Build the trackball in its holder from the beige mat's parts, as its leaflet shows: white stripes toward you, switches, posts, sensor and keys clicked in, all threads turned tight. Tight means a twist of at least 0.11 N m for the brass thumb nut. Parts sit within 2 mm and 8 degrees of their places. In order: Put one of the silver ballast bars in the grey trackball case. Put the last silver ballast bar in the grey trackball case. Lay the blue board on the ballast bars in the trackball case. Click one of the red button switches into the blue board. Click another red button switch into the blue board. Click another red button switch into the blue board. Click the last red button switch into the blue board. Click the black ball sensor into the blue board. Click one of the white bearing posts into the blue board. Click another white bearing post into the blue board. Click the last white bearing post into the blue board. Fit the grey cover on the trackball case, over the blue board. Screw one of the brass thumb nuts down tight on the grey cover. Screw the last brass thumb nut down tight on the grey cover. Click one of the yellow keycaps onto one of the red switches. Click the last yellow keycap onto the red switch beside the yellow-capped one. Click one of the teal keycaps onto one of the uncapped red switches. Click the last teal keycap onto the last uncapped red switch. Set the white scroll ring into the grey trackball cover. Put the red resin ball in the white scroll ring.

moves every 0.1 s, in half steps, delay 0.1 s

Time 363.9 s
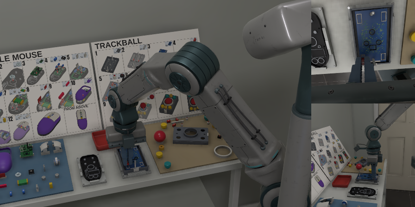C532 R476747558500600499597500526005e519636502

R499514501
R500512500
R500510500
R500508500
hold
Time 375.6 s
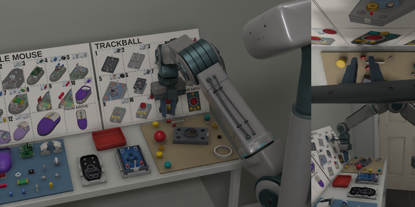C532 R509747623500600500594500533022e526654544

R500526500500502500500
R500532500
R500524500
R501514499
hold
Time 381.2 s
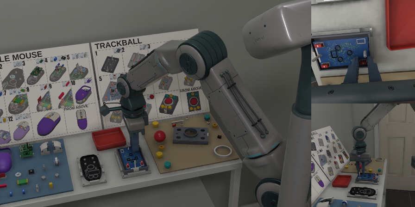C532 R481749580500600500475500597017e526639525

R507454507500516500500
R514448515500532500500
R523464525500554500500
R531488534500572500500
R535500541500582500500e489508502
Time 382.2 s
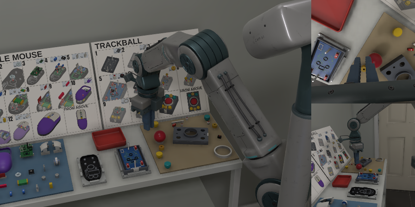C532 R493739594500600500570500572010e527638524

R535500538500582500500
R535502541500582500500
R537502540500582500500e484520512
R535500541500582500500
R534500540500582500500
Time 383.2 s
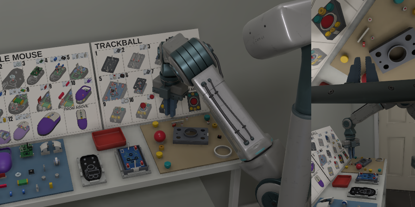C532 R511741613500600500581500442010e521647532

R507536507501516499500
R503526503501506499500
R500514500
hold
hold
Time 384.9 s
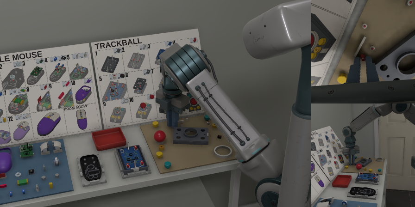C532 R512753615500600500573500432013e518654537

hold
hold
hold
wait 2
R500484500e497498494
R500466500e502490490
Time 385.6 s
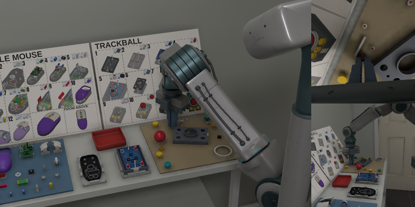C532 R512753615500600500573500432005e518654537

R500436500e509476483
R503412500e516466479
R501394499e519462477
R495392494500496500500e521464475
R474414475500482500500
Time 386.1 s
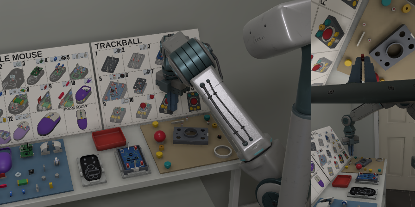C532 R512733615500600501573500432005e521648532

R454444456499466499500
R437474438499456499500
R432492432500452500500
R431498431499452501500
R431498431499452501500
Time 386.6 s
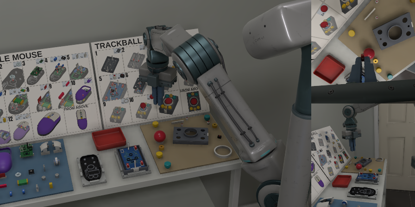C532 R499723602500600501592500460005e523640521

R432500432499450499500
R431500431500450500500
R431500431500452500500e490492463
R433500434499452501500e489496467
R440508441499458501500
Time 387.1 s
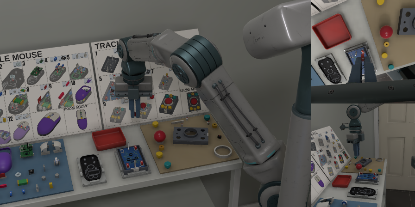C532 R481722584500600500600500503005e522636512

R452520451500466500500
R470538471500478500500
R484554485500488500500
R496564496
R500566500
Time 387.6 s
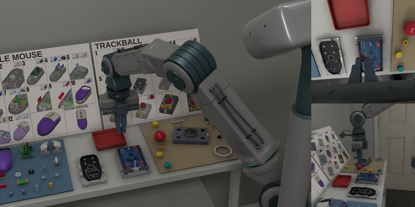C532 R471731575500600500597500525005e518638508

R500562500
R500560500
R500544500
R503530500
R501514499
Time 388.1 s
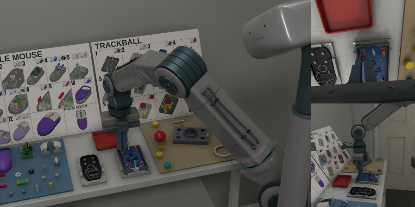C532 R471746575500600500597500525005e514643511

R500504500
hold
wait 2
R500506500
R500512500500498500500
R501514499
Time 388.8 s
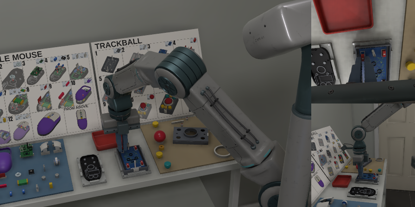C532 R471747575500600500597500525005e513644512

R503512500
R500512500
R500510500
R500508500
R500508500
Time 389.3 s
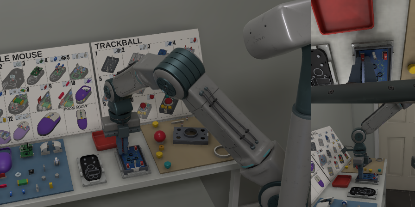C532 R472750575500600500597500526005e512644512

hold
hold
R500504500
R500500500500500500510
R500500500500500500506
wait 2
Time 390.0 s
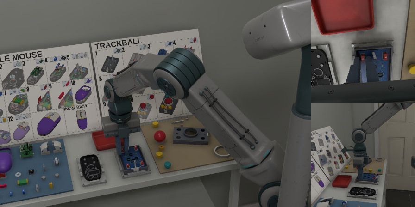C532 R472750575500600500597500526011e512644512

R500496500
R500486500
R503470500
R515452505500504500500
R535444511500510500500
R564460519500516500500
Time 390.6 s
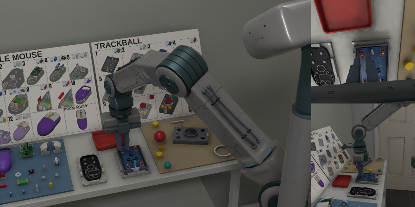C532 R473744575500600500597500525011e515642511

R590486526500522500500e532476503
R601500532500526500500e531480507
R602500531500528500510e531482513
R602500531499526499500e532482514
R602500531499526499500e529486517
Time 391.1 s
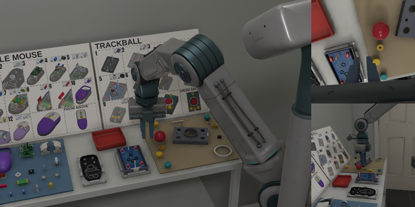C532 R494739582500600500600500506021e524635512

R601500532500526500500
R602500531500526500500
R602500531500528500500
R599500531500528500500
R601500529500526500500
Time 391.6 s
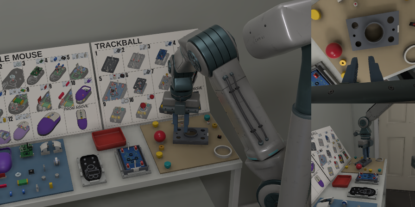C532 R521739589499600500598500482021e532632517

R601502529500526497500
R596504531500524497500
R585508527500522500500e512508530
R564522519500516500500e504514531
R541536511500512500500
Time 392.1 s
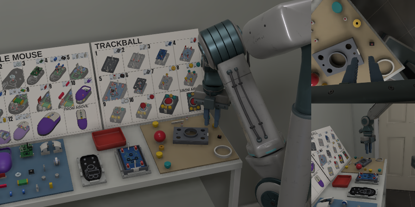C532 R546740597500600500592500461021e538632524

R518536505
R507526502
R500512500
hold
hold
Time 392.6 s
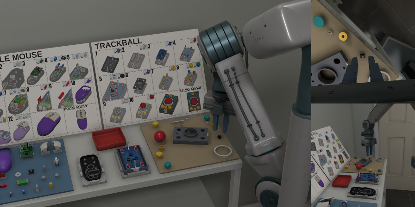C532 R551747598500600500590500456021e538635530

R500500500
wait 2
R500514500
R500528500500502500500
R500532500
R501524499
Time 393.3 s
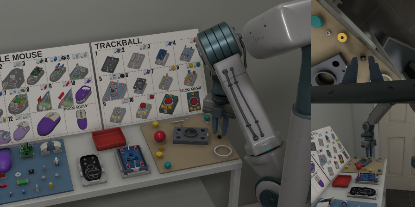C532 R551751598500600500589500455021e537636531

R501514499
hold
hold
hold
R500500500500500500492
hold
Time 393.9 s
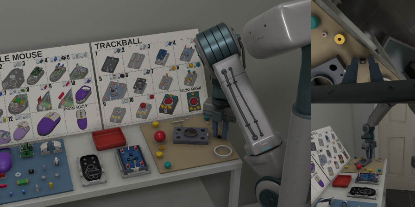C532 R551753598500600500589500455020e536638533

hold
hold
R500498500500500500487
hold
hold
hold
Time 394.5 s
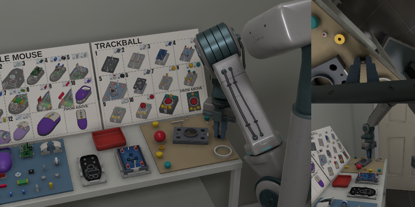C532 R551753598500600500589500455011e536638533

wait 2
R499486501
R493472498
R475458488500492500500
R451456474500484500500
R425468463500478500500
R411486457500474500500
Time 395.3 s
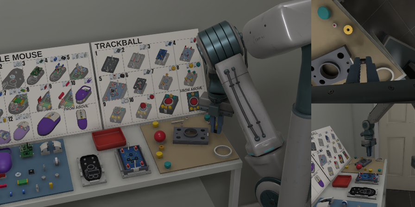C532 R546746596500600500592500460011e537634526

R406498454500472500500
R406498454500472500500e473496459
R404498452500472500500
R403498454500472500500
R406498454500472500500
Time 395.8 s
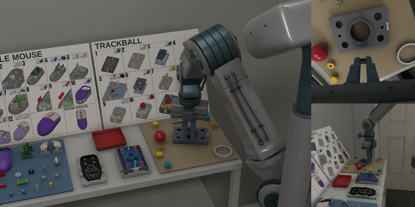C532 R522744585500600500599500483011e532631515

R406498454499470501500
R404498452499470501500
R406498454500472500500
R407496455500474500500
R412498458500474500500
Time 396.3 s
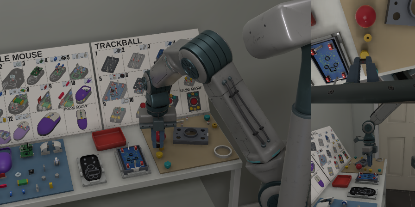C532 R497743573500600500600500509011e526632508

R426506465499478501500
R446512474500484500500
R469518485500490500500
R489518494
R500512500
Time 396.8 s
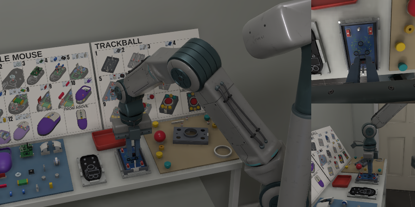C532 R480745565501600500597499526011e520635505

hold
R500500500
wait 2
R500506500
R501512499e492506497
R501514499
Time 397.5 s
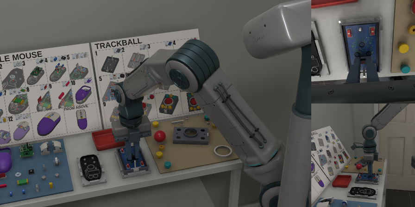C532 R480747565500600500597500526011e519636506

R500510500
hold
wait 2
R500506500
R500508500
R500512500
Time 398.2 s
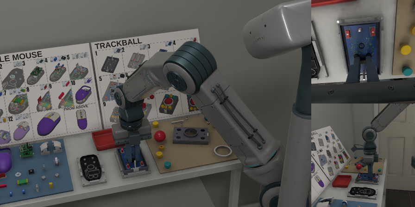C532 R480749565500600500597500526011e518637506

R500516500
hold
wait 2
R500506500
R500502500500500500510
R500500500500500500505
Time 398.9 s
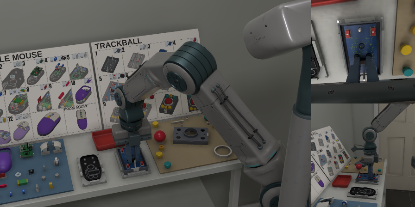C532 R480750565500600500597500526011e518637506

hold
hold
R500498500
R500486500
R503470503
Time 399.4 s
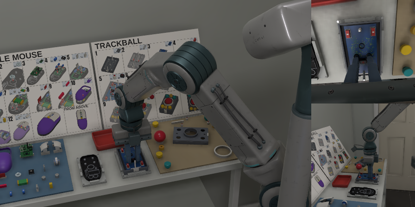C532 R480749565500600500597500526016e518637506

R512452516
R526444534
R544460560
R559484579
R569502589
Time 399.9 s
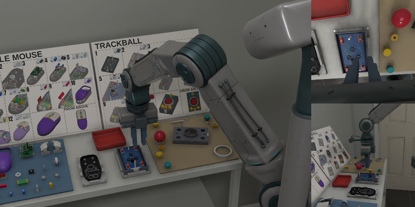C532 R487739573500600500597500526016e523634507

R569504592
R569500592e506518554
R569500592
R567502590
R569502589
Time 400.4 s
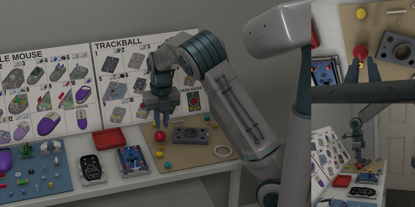C532 R505739597500600500597500526016e526637521

R566504586
R559508579
R544522560
R530536538
R513536518
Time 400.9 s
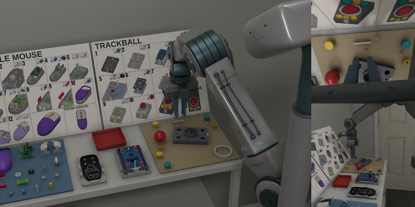C532 R519743616500600499597500526016e530644537

R504526507
R500514500
hold
hold
hold
R499508499
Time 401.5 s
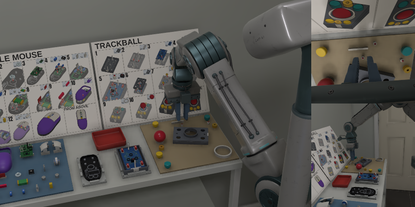C532 R521747617500600500597500526016e530647540

R499518499
R499528499
R500532500
R501528499
R500518500e491510502
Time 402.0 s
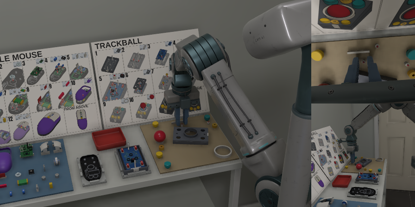C532 R520753617500600500597500526016e529649541

R500508500
hold
hold
R500498500
R500492500
R500492500
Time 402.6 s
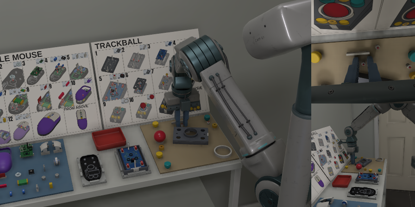C532 R520754617500600500597500526016e528650542

hold
hold
R500500500500500500493
hold
hold
hold
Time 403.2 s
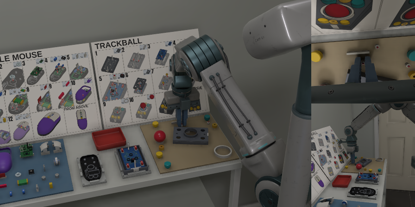C532 R520753617500600500597500526008e528650541

R500500500500500500495
hold
hold
hold
R500484500
R497466497
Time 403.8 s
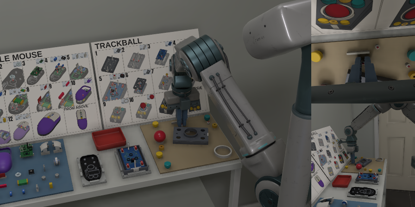C532 R520753617500600500597500526006e528650542

R487444482503494503500
R472436466501484504500
R453454443503474506500
R435482427504468507500
R428498419507464507500
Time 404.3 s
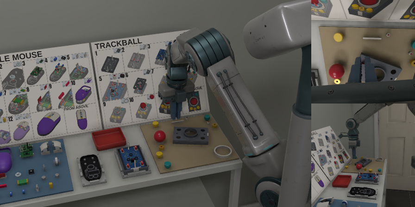C532 R513742609497600502592502539006e531642533

R428498417507464507500
R430498418507464507500e499472446
R430498418507464507500
R428498417508464506500
R430498418508464506500
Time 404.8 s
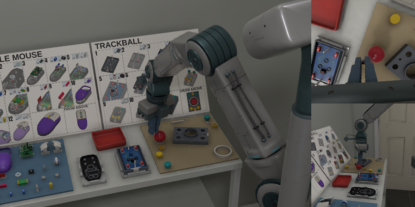C532 R494741587489599506575504566006e531633519

R431498419508464506500
R432500424508466506500
R444512437507472505500
R459524453506480503500
R478528477504488502500
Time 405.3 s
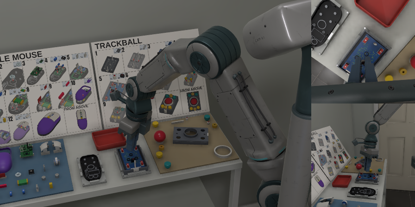C532 R477742569483598509553501585006e531630510

R492524491
hold
R501506501
hold
hold
hold
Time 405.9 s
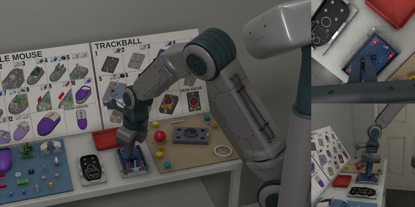C532 R476747567482598510550500587006e529631510

R500504500
R500510500
R500512500
R500508500
R500504500
R500504500
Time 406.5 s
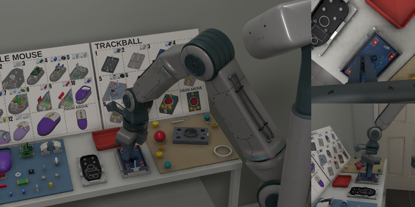C532 R476749567482598510550500587006e528632511

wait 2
R501502499
R504500499499500499500
R506500497495500491500
R504502499491500484500
R501502499489500480500
